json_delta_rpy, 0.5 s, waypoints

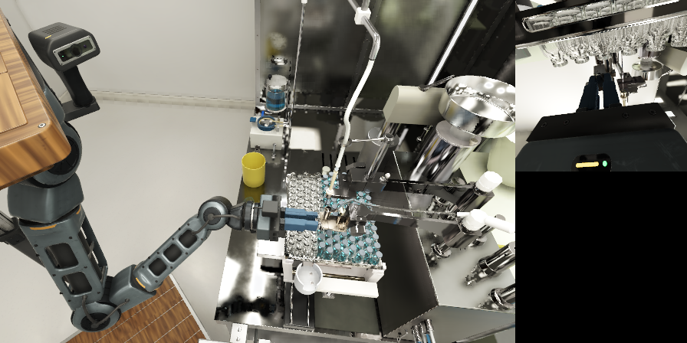R 697 -325 1138, 70 -71 1, 71 70 -2, 13. Camera 399 -500 1686, 41 51 -76, 78 -62 0

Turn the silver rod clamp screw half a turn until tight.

{"arm": {"position": {"x": 0.7, "y": 1.2, "z": -5.8}, "rotation": {"roll": 42.7, "pitch": -33.3, "yaw": -12.6}, "grip": 0.00}}
